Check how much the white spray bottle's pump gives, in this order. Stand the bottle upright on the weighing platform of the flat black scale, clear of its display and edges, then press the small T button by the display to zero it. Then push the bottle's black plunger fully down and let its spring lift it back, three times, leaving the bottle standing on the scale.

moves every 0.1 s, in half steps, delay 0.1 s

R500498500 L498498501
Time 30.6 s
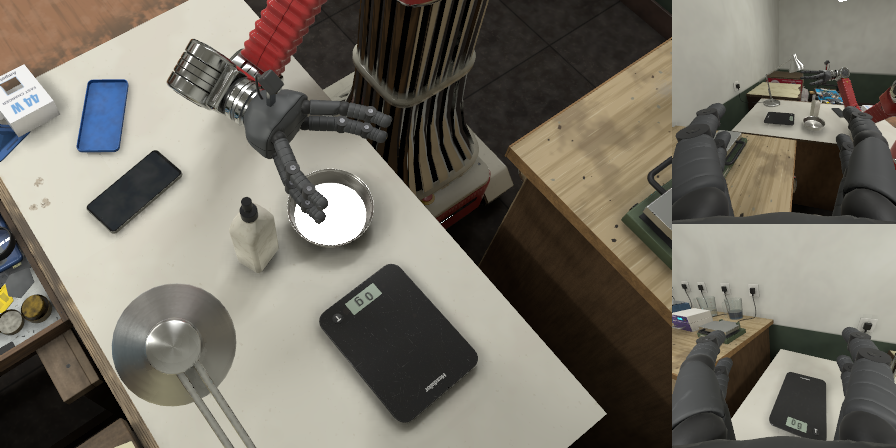C565 R499684358583507444445496417126t518426647i518574647m482574647r482426647e456746438 L630671437428507430430500572126t518574647i518426647m482426647r482574647e671729531

R498494501 L499494502
R499482502e491484506 L499482502e501484504
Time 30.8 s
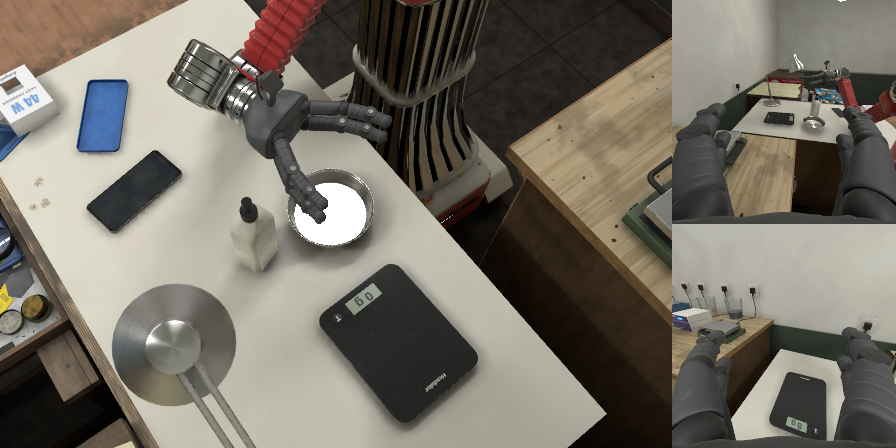C565 R499684358583507444445496417126t518426647i518574647m482574647r482426647e456746438 L630671437428507430430500572126t518574647i518426647m482426647r482574647e671729531

R499470502e489470511 L501468502e500468506
R499458504e489458511 L499458502e498458507
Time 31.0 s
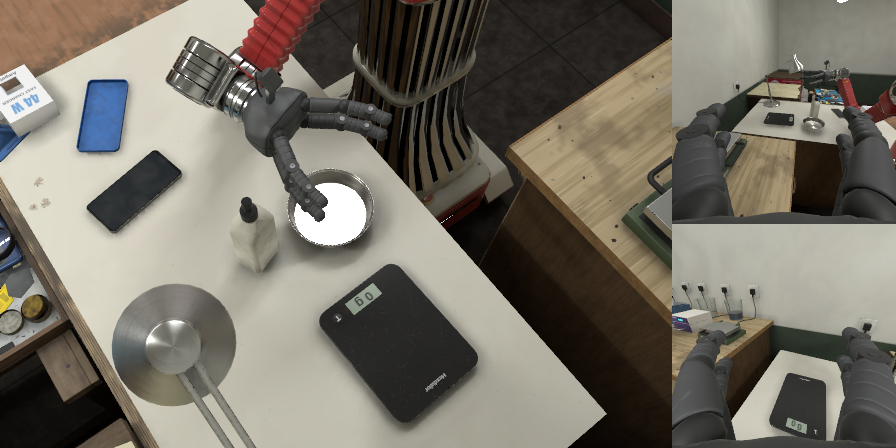C565 R499683358583507444445496417126t518426647i518574647m482574647r482426647e456745438 L630669437428507431430500572126t518574647i518426647m482426647r482574647e671728531

R499450502e487452506 L499452502e499452504
R500444500e486448502 L500444500e502448501
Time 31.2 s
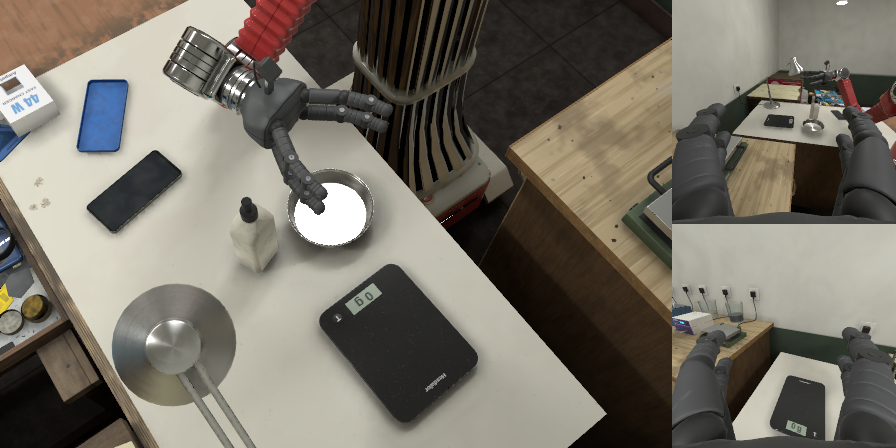C565 R499677358583507444445496417126t518426647i518574647m482574647r482426647e454740439 L630663437428507430430500572126t518574647i518426647m482426647r482574647e671723531

R498450501e488452503 L498448501e500450500
R498456501e493456506 L499456502e499456502
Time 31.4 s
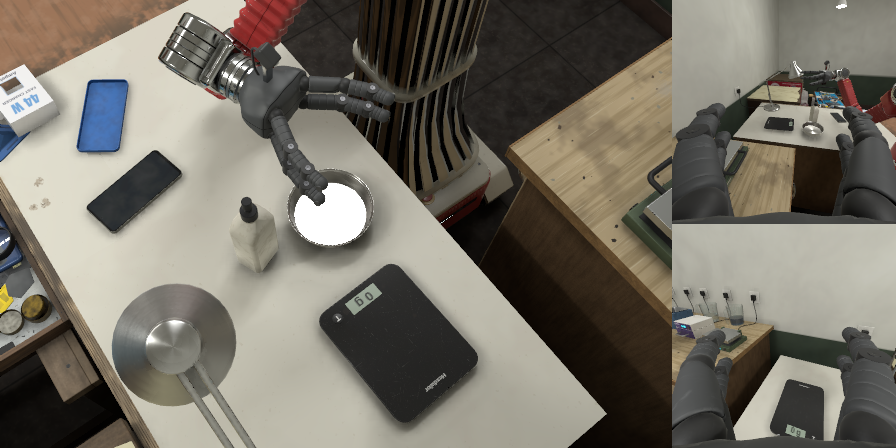C565 R499671358583507444445496417126t518426647i518574647m482574647r482426647e453734439 L630657437428507430430500572126t518574647i518426647m482426647r482574647e671717531

R501456502e495458505 L501458502e497458505
R501456502e495458505 L500458500e497458505
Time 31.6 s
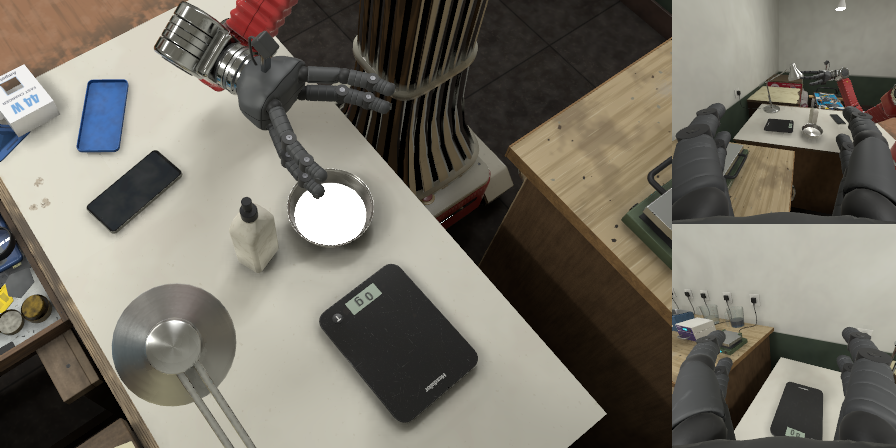C565 R499666358583507444445496417126t518426647i518574647m482574647r482426647e452729439 L630653437428507431430500572126t518574647i518426647m482426647r482574647e671712531

R500456500e495458505 L500456500e497456503
R498460501e495458505 L499458502e497458505
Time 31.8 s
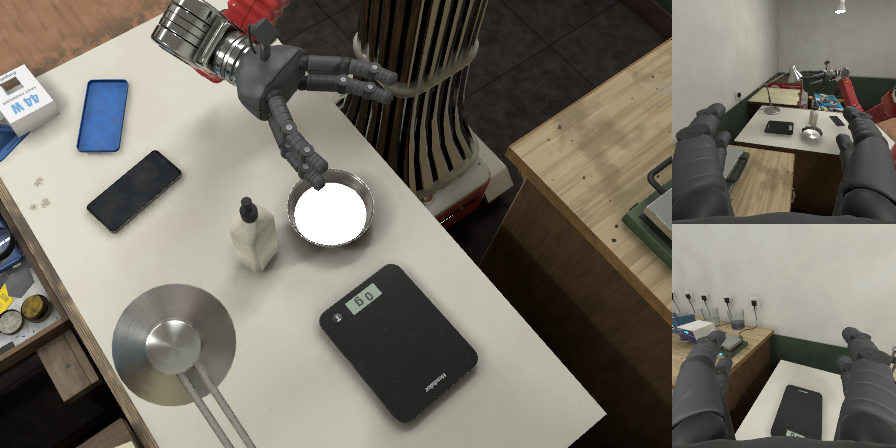C565 R499663358583507444445496417126t518426647i518574647m482574647r482426647e451724440 L630649437428507430430500572126t518574647i518426647m482426647r482574647e671707532

R498454501e495456504 L498454501e499456502
R500456500e495458505 L500456500e499456502
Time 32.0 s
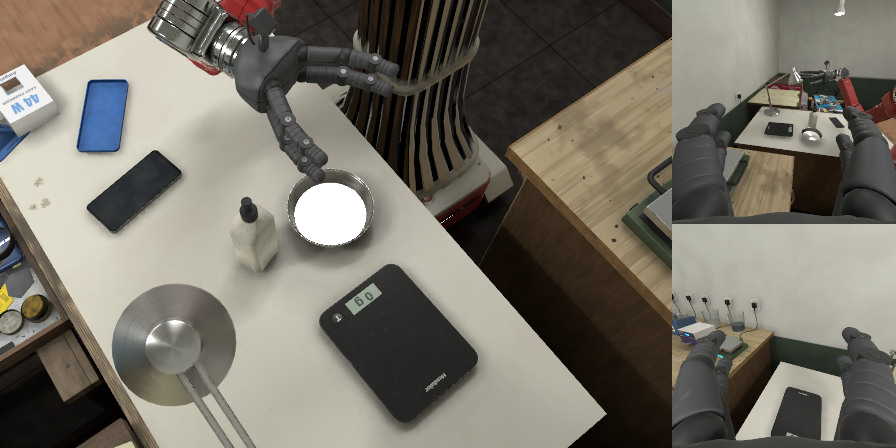C565 R499657358583507444445496417126t518426647i518574647m482574647r482426647e450719440 L630644437428507430430500572126t518574647i518426647m482426647r482574647e671702532

R500460500e498460507 L500460500e497460505
R500458500e495458505 L500458500e499458504
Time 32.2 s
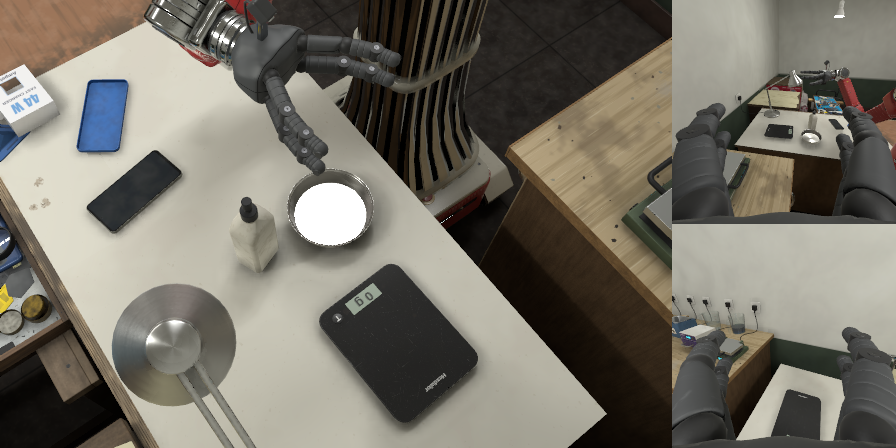C565 R499653358583507444445496417126t518426647i518574647m482574647r482426647e450714441 L630639437428507430430500572126t518574647i518426647m482426647r482574647e671698532

R498458501e493458506 L501458502e499458504
R499462502e496460509 L501462502e497462505
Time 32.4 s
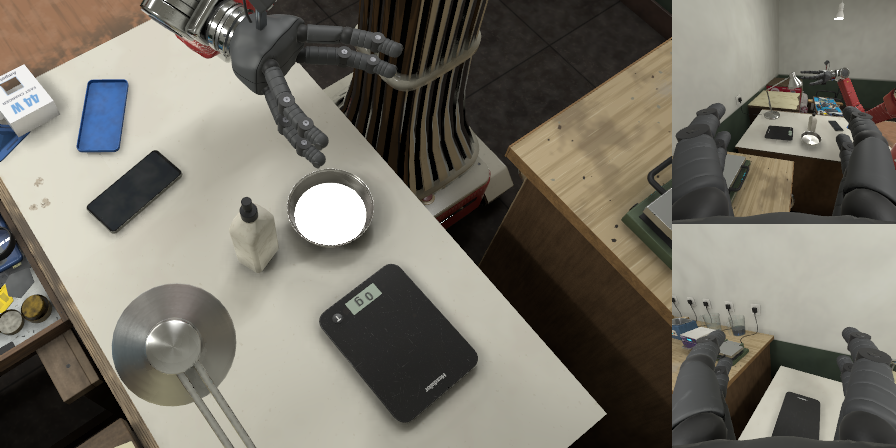C565 R499648358583507444445496417126t518426647i518574647m482574647r482426647e449710441 L630635437428507430430500572126t518574647i518426647m482426647r482574647e671693533

R501472502e499466513 L500474500e494468508
Re499482511 L498486501e496482507
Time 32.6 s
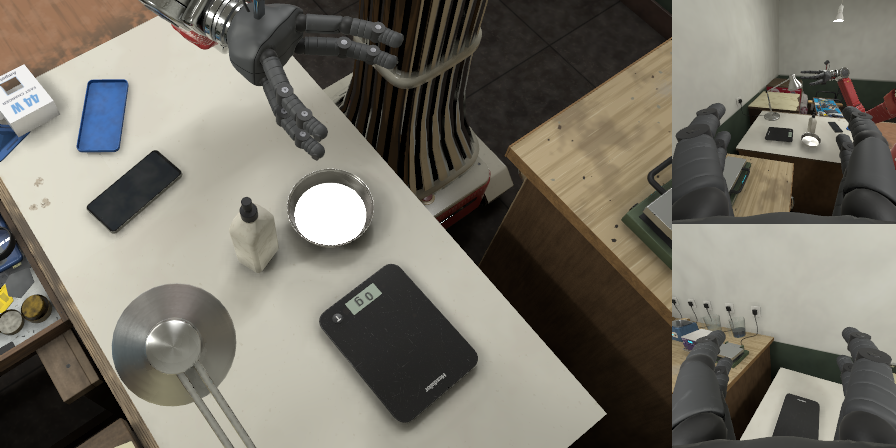C565 R499645358583507444445496417126t518426647i518574647m482574647r482426647e449705442 L630631437428507430430500572126t518574647i518426647m482426647r482574647e670688533

hold
hold
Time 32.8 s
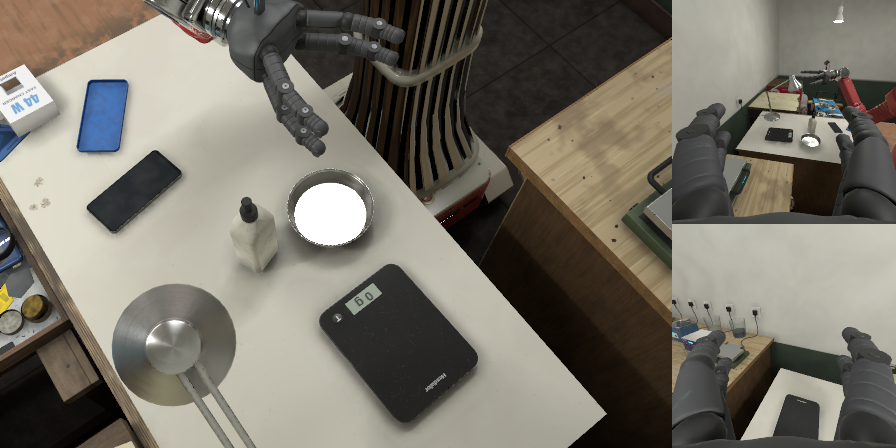C565 R499644358583507444445496417126t518426647i518574647m482574647r482426647e449703443 L630631437428507430430500572126t518574647i518426647m482426647r482574647e670686534

L500496500
hold
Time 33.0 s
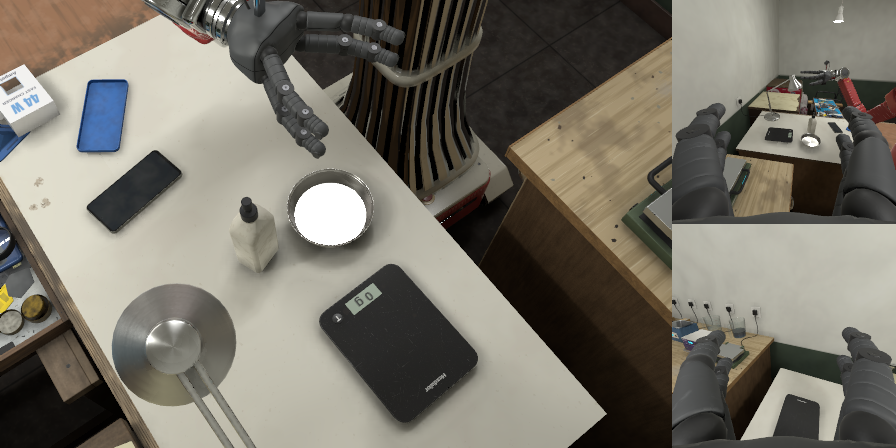C565 R499644358583507444445496417126t518426647i518574647m482574647r482426647e449703443 L630631437428507430430500572126t518574647i518426647m482426647r482574647e670686534

Rt500501500
R496492499504504499500t500504500i500496500m500496500r500504500
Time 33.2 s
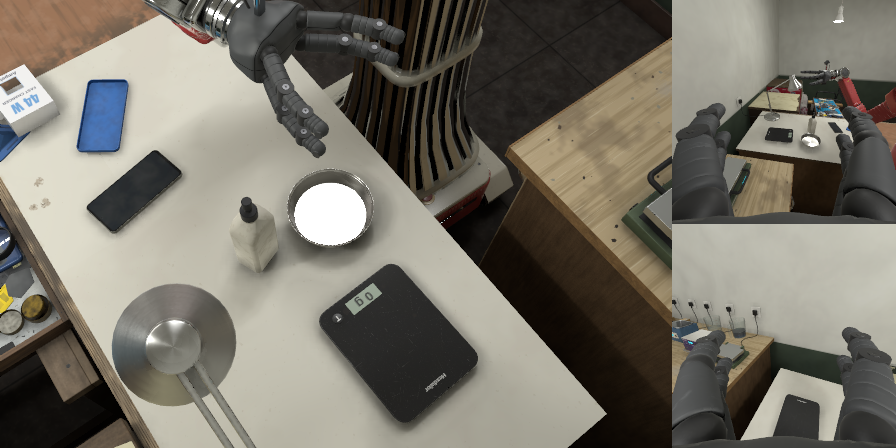C565 R499644358583507444445496417126t518426647i518574647m482574647r482426647e449703443 L630631437428507430430500572126t518574647i518426647m482426647r482574647e670686534

R493490498510508499500t500507500i500493500m500493500r500507500
R489486497519512501500t500510500i500490500m500490500r500510500
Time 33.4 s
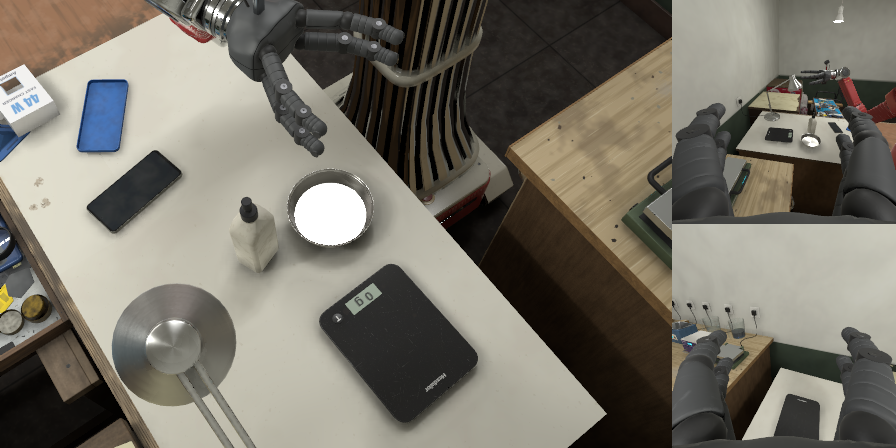C565 R499644358582508444444497417126t518428647i518573647m482573647r482427647e448702443 L630631437428507430430500572126t518574647i518426647m482426647r482574647e670686534

R485484498525516501500t500510500i500489500m500489500r500511500
R483486498527520501500t500509500i500489500m500489500r500511500
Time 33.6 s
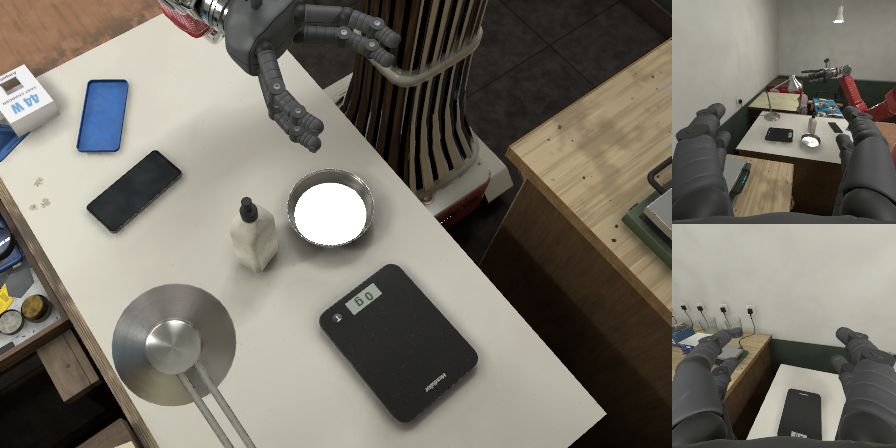C565 R498643357580512441440502420117t518433647i518567647m482567647r482433647e446700442 L630631437428507430430500572126t518574647i518426647m482426647r482574647e670686534

R481488499527520501500t500506500i500489500m500489500r500511500
R482492501528520503500t500505500i500489500m500489500r500511500
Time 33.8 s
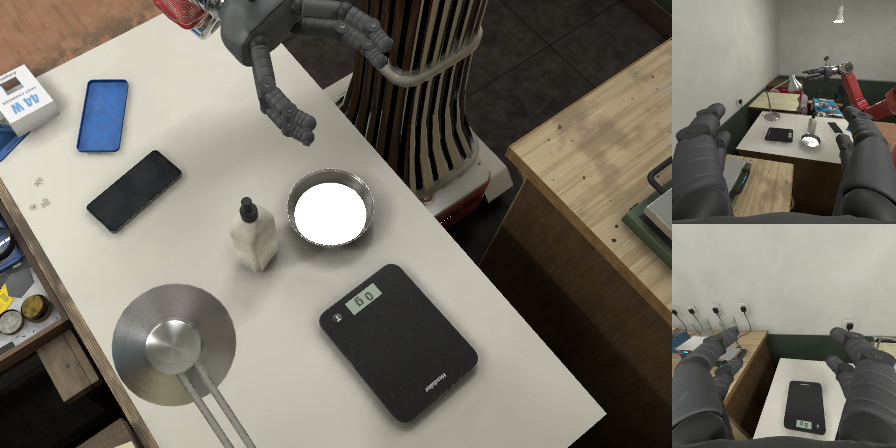C565 R495642357574520436433512427101t518441647i518558647m482558647r482442647e442697442 L630631437428507430430500572126t518574647i518426647m482426647r482574647e670686534

R480498503526522505500t500505500i500489500m500489500r500511500
R480504503526522505500t500507500i500490500m500490500r500510500
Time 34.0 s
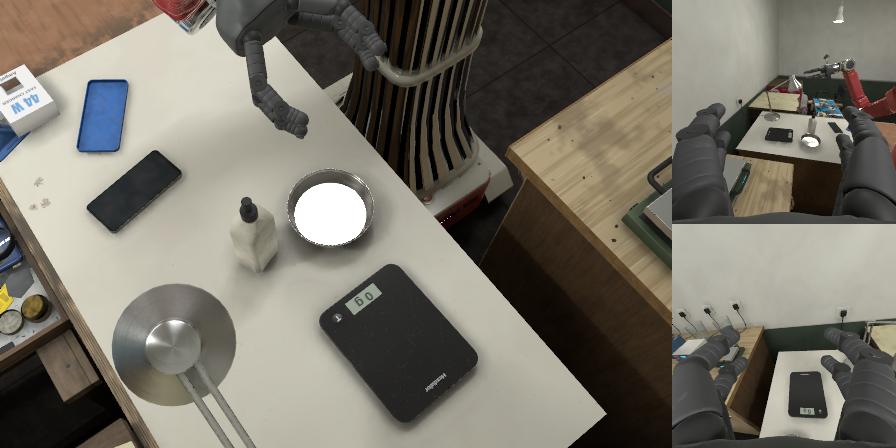C565 R493642357568528433427518434092t518444647i518552647m482552647r482448647e439693441 L630631437428507430430500572126t518574647i518426647m482426647r482574647e670686534

R481508505526522503500t500508500i500496500m500496500r500504500
R479512508526522505500t500508500i500496500m500496500r500504500
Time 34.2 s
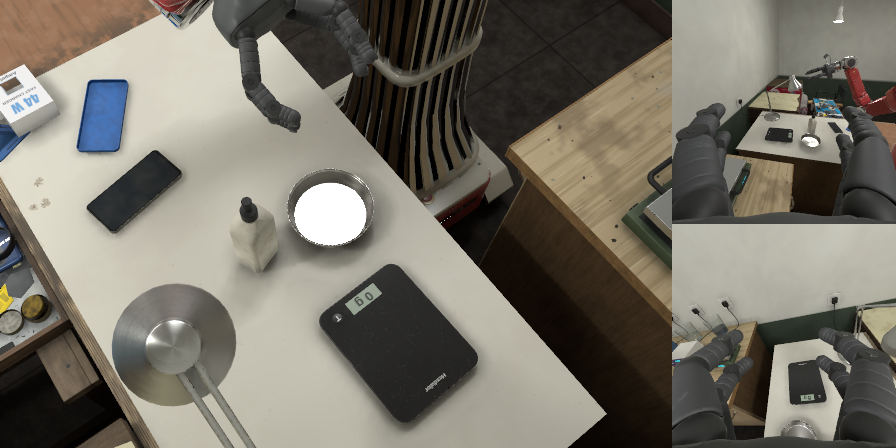C565 R491643357562536430422523442082t518448647i518546647m482546647r482454647e436690440 L630631437428507430430500572126t518574647i518426647m482426647r482574647e670686534

R480518510525522508500t500498500
R481522514525522508500t500505500i500485499m500485499r500515499
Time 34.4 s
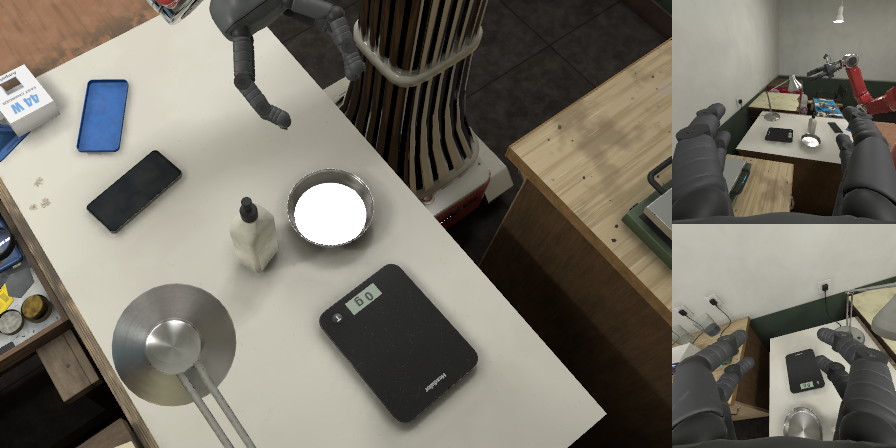C565 R488645358555544429417527451076t518453647i518545647m482545647r482455647e434687440 L630631437428507430430500572126t518574647i518426647m482426647r482574647e670686534

R479528514525524508500t500499500i500499500m500499500r500501500
R479532514523524508500t500504500
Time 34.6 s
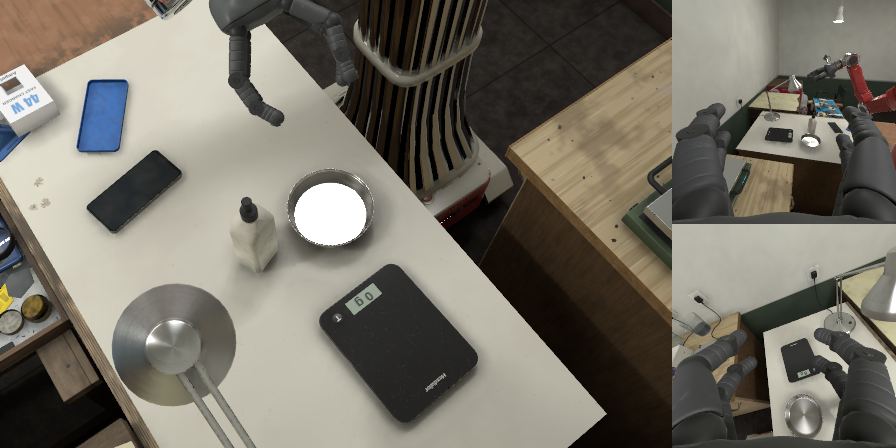C565 R486648359548552429412529462070t518453647i518539647m482539647r482461647e432684440 L630631437428507430430500572126t518574647i518426647m482426647r482574647e670686534

R479536516522524511500t500504500i500506500m500506500r500494500
R480540518522524511500t500503500
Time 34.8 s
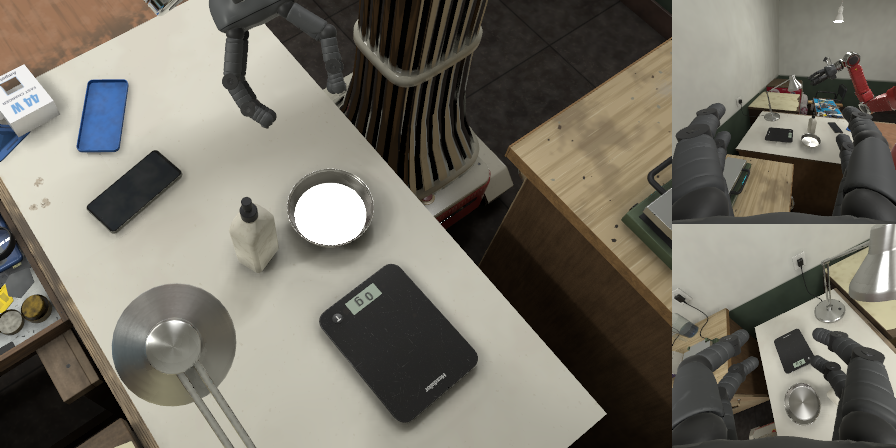C565 R483652361539560430408528473072t518454647i518541647m482541647r482459647e431683441 L630631437428507430430500572126t518574647i518426647m482426647r482574647e670686534

R481544520522524511500
R479548520522526511500i500501500m500501500r500499500
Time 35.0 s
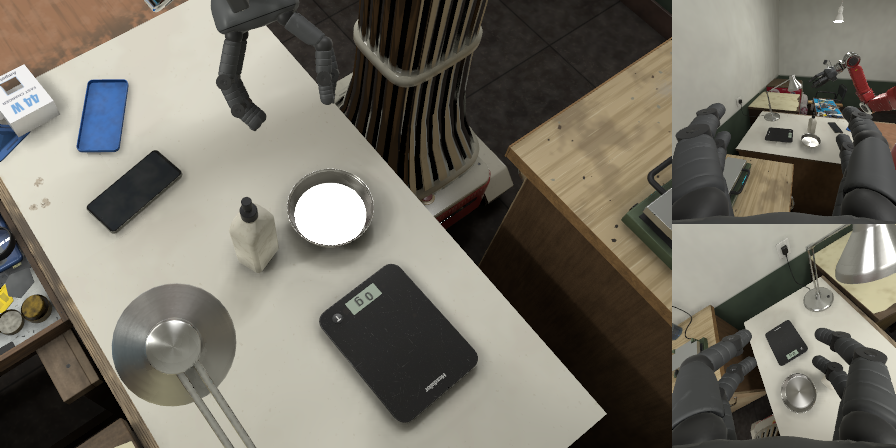C565 R481656362533565431406527481070t518456647i518543647m482543647r482457647e429682442 L630631437428507430430500572126t518574647i518426647m482426647r482574647e670686534

R480550518519526509500
R481558520518528512500
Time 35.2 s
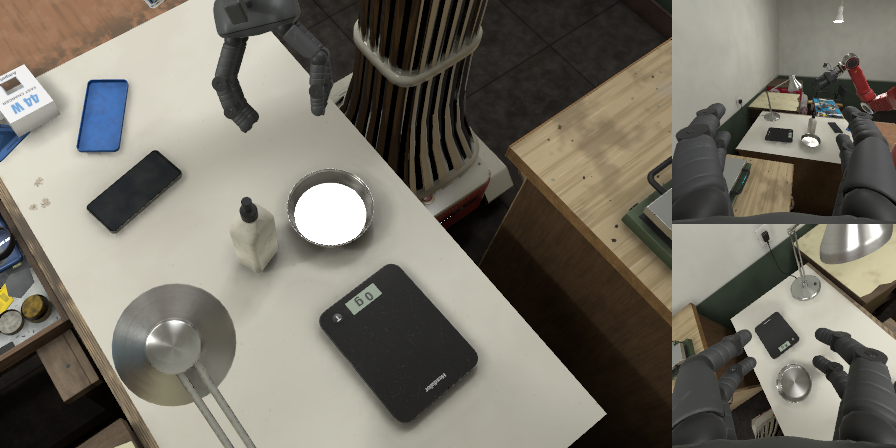C565 R478663365521573435403524495071t518456647i518543647m482543647r482457647e428681443 L630631437428507430430500572126t518574647i518426647m482426647r482574647e670686534

R483562521516528512500e478482527
R483566521514530513500e475476530
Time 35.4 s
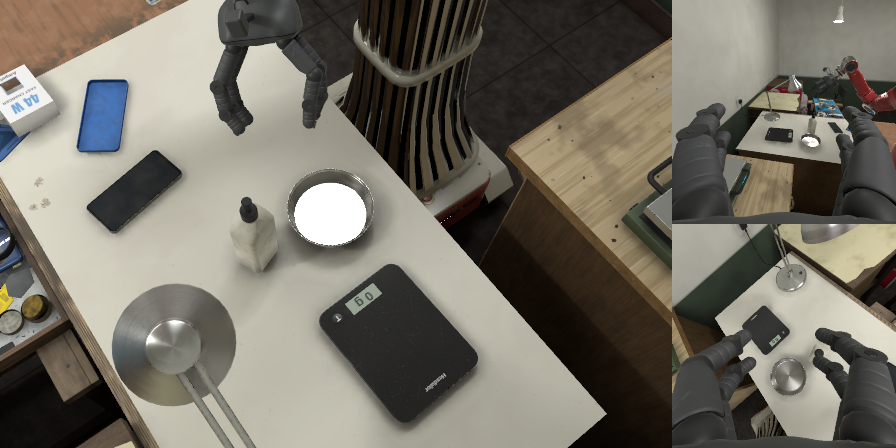C565 R476670367511577438402519507071t518456647i518543647m482543647r482457647e428681445 L630631437428507430430500572126t518574647i518426647m482426647r482574647e670686534

R485570521513530511500e483484521
R488574518511530511500e488488516
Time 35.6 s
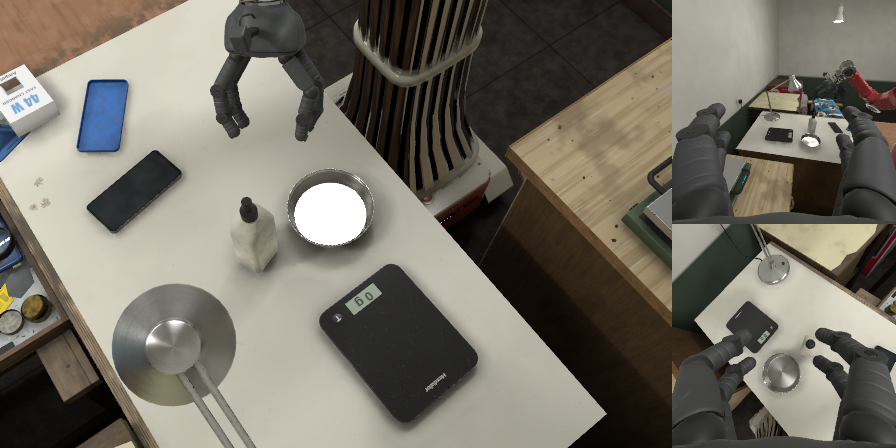C565 R474678369500581441403514519071t518456647i518543647m482543647r482457647e425678448 L630631437428507430430500572126t518574647i518426647m482426647r482574647e670686534

R490578517509530512500e482472511
R494580516509530510500e485472504
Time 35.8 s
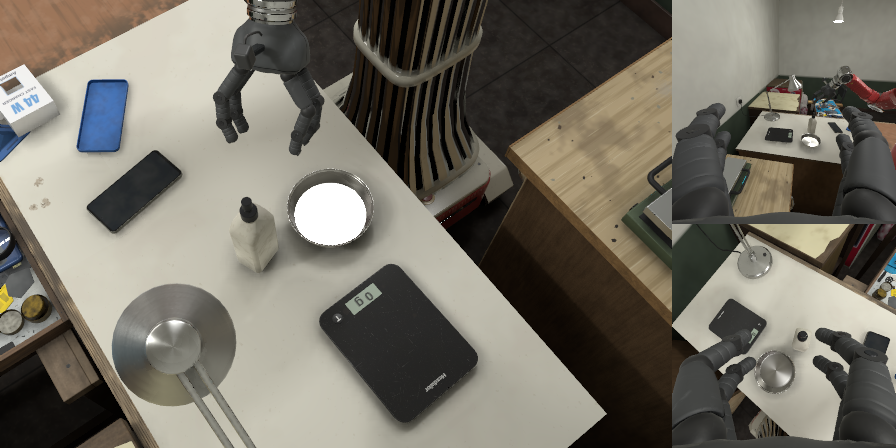C565 R473685371493583444405510528071t518456647i518543647m482543647r482457647e423677450 L630631437428507430430500572126t518574647i518426647m482426647r482574647e670686534

R496584518506532509500e494484493
R497574513504528507500
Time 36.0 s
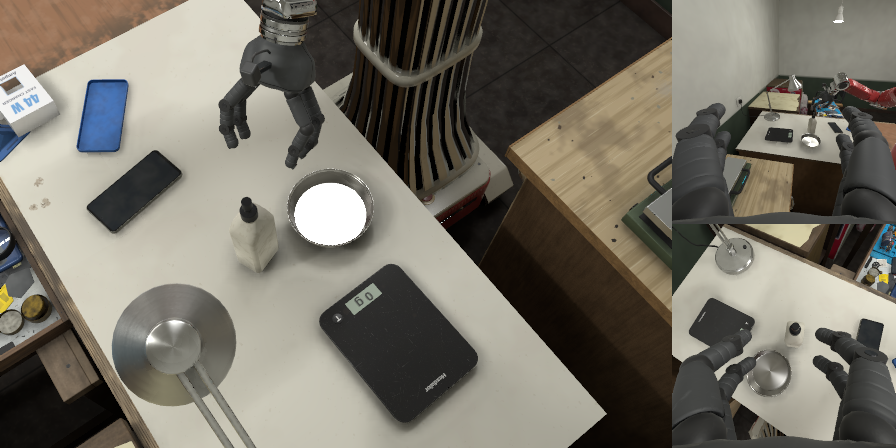C565 R472696373481584449409505542071t518456647i518543647m482543647r482457647e422674451 L630631437428507430430500572126t518574647i518426647m482426647r482574647e670686534

R499560511504522505500e498486484
R500538506501514504500e496478485
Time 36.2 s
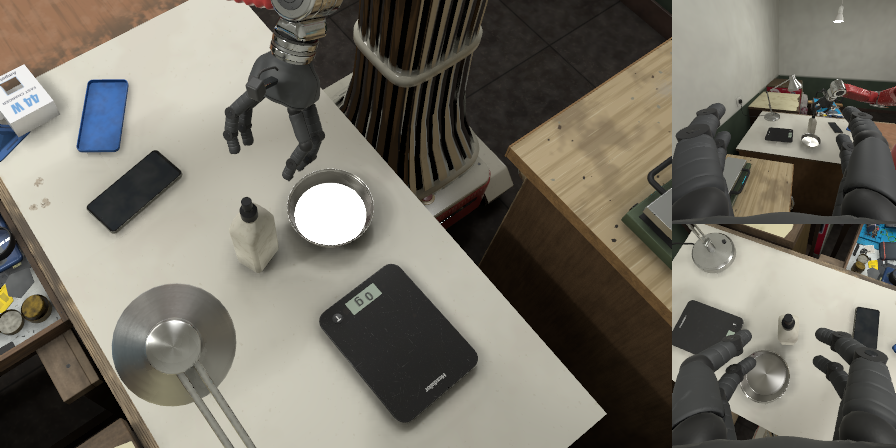C565 R471703374475584452413502549071t518456647i518543647m482543647r482457647e422673449 L630631437428507430430500572126t518574647i518426647m482426647r482574647e670686534

R499520504501506502500e495476489
R501506502500502500500
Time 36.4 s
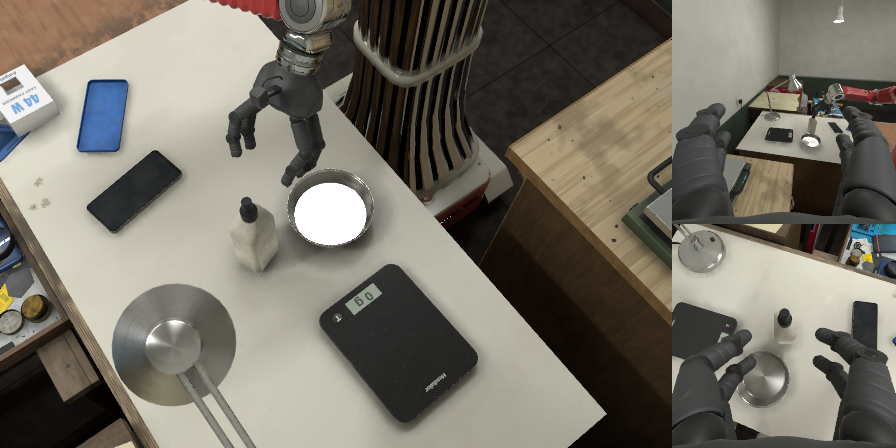C565 R471708375470584454416500555071t518456647i518543647m482543647r482457647e421670447 L630631437428507430430500572126t518574647i518426647m482426647r482574647e670686534

R501500502
hold
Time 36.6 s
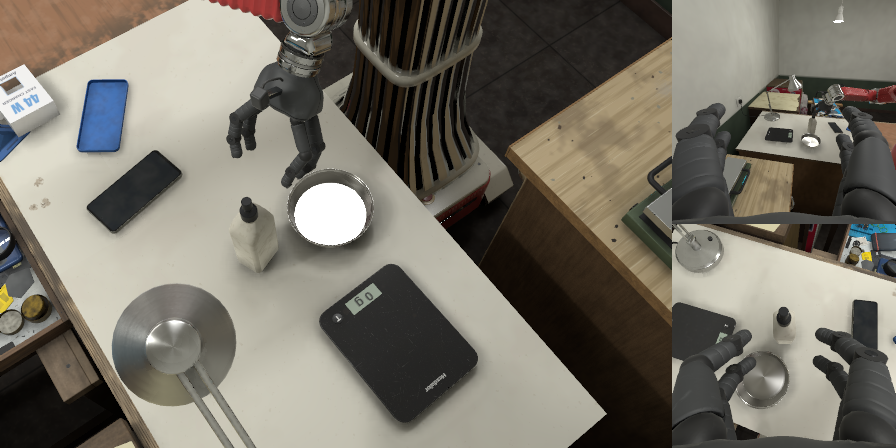C565 R471709375470584454417500555071t518456647i518543647m482543647r482457647e421668447 L630631437428507430430500572126t518574647i518426647m482426647r482574647e670686534

hold
hold
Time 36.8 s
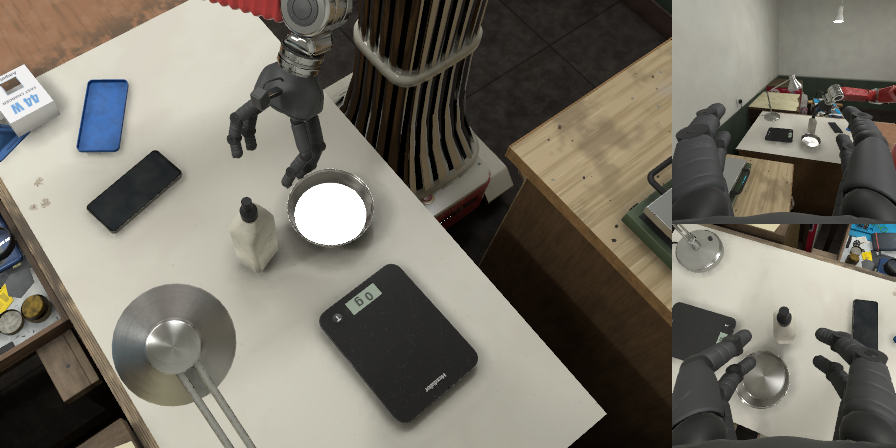C565 R471709375470584454416500555071t518456647i518543647m482543647r482457647e421669447 L630631437428507430430500572126t518574647i518426647m482426647r482574647e670686534

hold
hold
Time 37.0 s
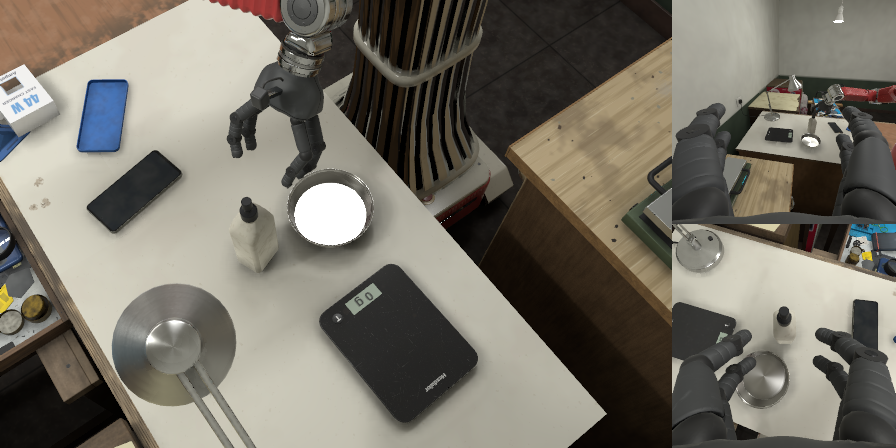C565 R471709375470584454416500555071t518456647i518543647m482543647r482457647e421669447 L630631437428507430430500572126t518574647i518426647m482426647r482574647e670686534

hold
R499496502
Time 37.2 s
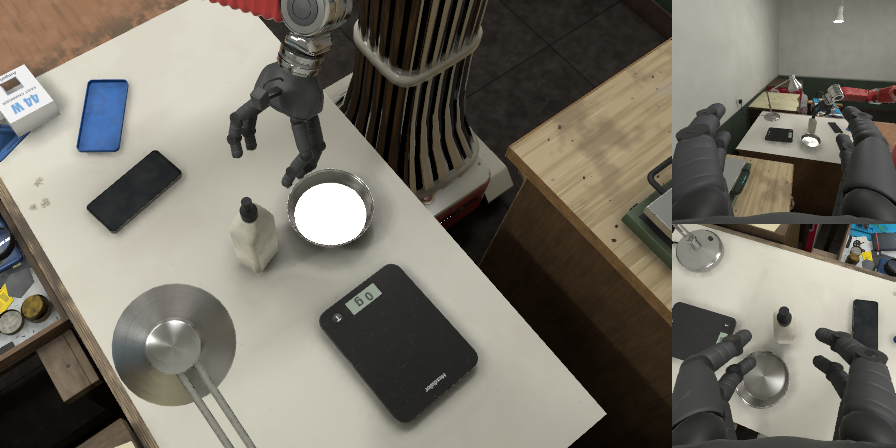C565 R471709375470584454416500555071t518456647i518543647m482543647r482457647e421669447 L630631437428507430430500572126t518574647i518426647m482426647r482574647e670686534

hold
hold
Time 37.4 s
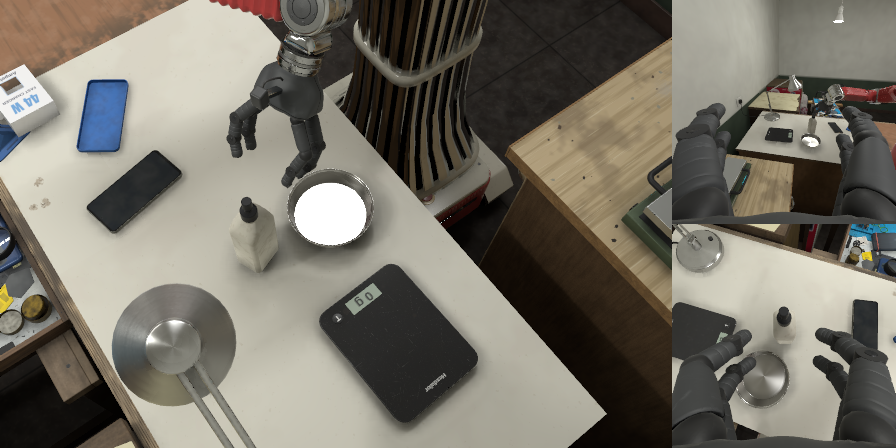C565 R471708375470584454416500555071t518456647i518543647m482543647r482457647e421669447 L630631437428507430430500572126t518574647i518426647m482426647r482574647e670686534

R500498500
R499504498
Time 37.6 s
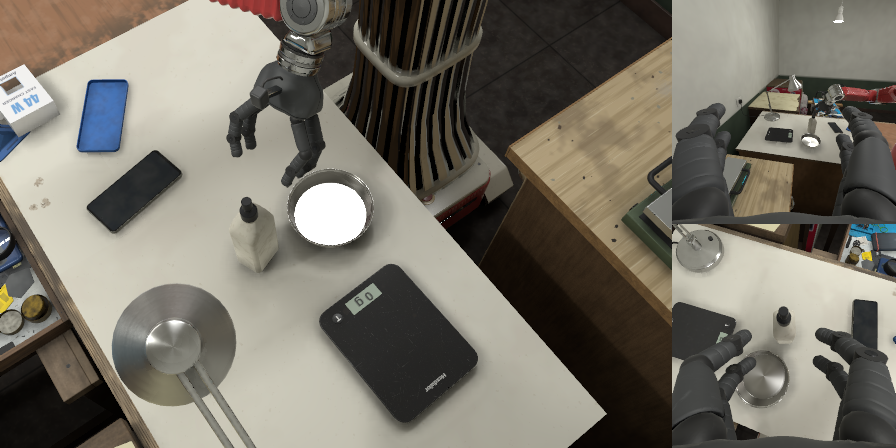C565 R471708375470584454416500555071t518456647i518543647m482543647r482457647e421669447 L630631437428507430430500572126t518574647i518426647m482426647r482574647e670686534

R494522491500502500500
R487542483
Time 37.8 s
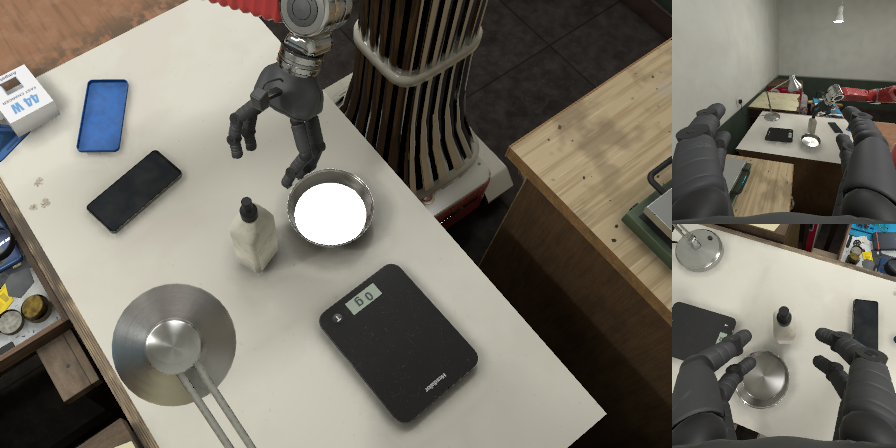C565 R471710375470584454416500555071t518456647i518543647m482543647r482457647e421669447 L630631437428507430430500572126t518574647i518426647m482426647r482574647e670686534

R483562476500502500500
R479574470500502500500
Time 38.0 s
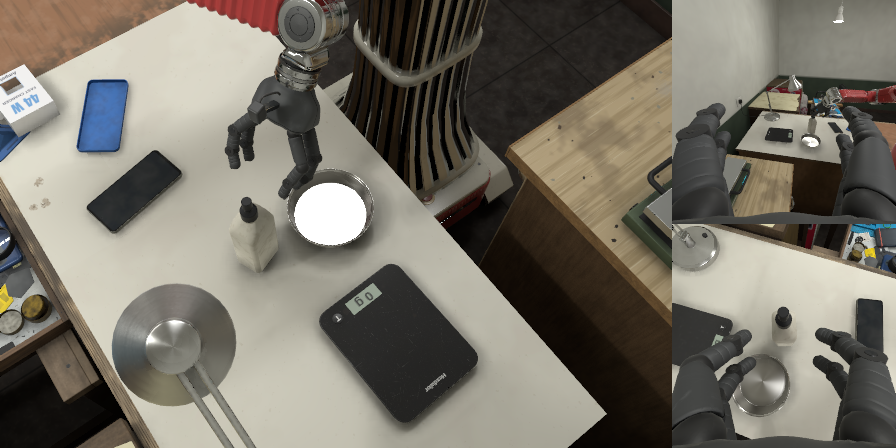C565 R469715372470584455417500556071t518456647i518543647m482543647r482457647e421669447 L630631437428507430430500572126t518574647i518426647m482426647r482574647e670686534

R476578467500502500500
R477574469500502500500
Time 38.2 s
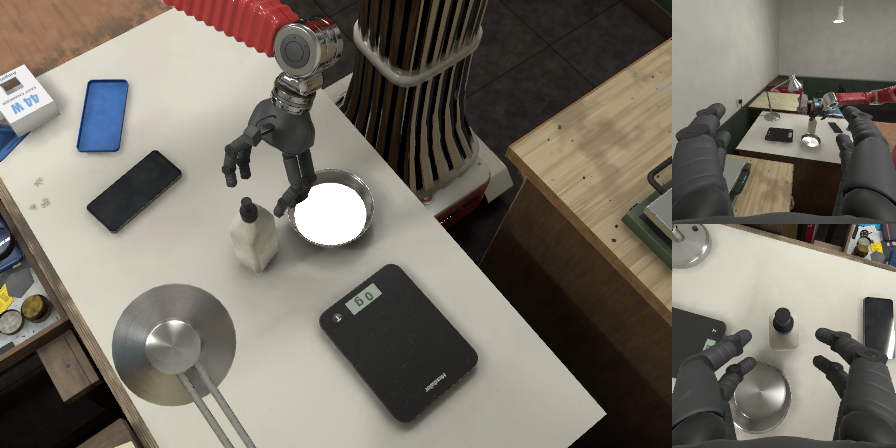C565 R467724369469584455418500557071t518456647i518543647m482543647r482457647e421670447 L630631437429507430430500572126t518574647i518426647m482426647r482574647e670686534

R481560474
R486542481
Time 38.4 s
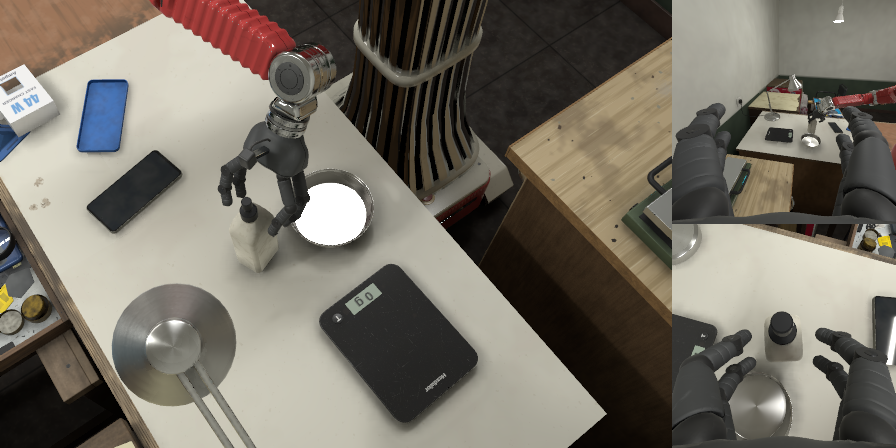C565 R465730366468584456418499557071t518456647i518543647m482543647r482457647e422670445 L630631437429507430430500572126t518574647i518426647m482426647r482574647e670686534

R491522490
R495510495
